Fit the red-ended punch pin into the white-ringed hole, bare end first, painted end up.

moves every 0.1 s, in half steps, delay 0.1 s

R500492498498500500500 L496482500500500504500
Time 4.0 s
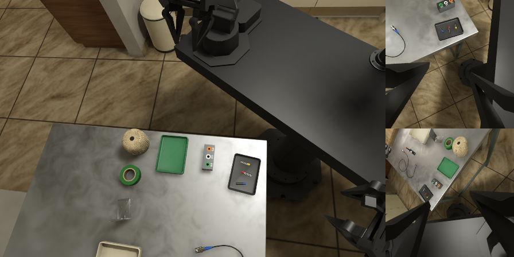C567 R483604344482582446428526564066 L559630255454584528566510575066

R506500484498494506500
R515510462502484512500
R528522433499470528500
R538534407495458542496
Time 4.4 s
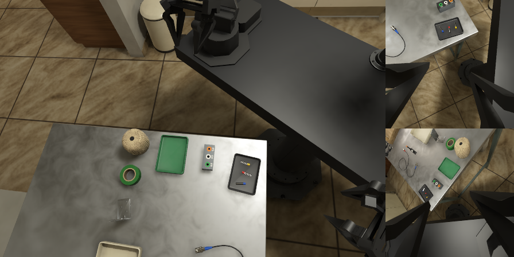C567 R485605341481582446425523561066 L559630255455585528566510574066

R544536393487452554500
R547538389479448560492
R546536391473446561500
R546534395469444557494
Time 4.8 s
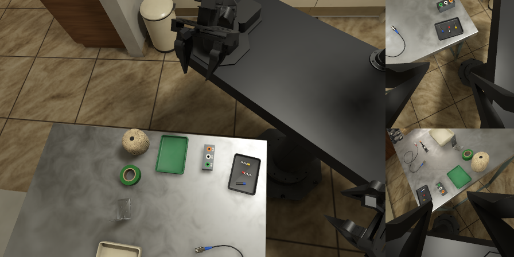C567 R491611325474572436408503540057 L559630255455585528566510574066

R546534401469442551500
R544534409473438543494
R544536419479436534500
R540534431488440522500
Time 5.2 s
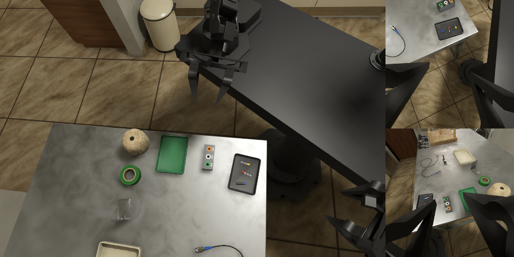C567 R498617309480554418403481512045 L559630255455585528566510574066

R527524451494458512500
R517512472496476506500
hold
hold
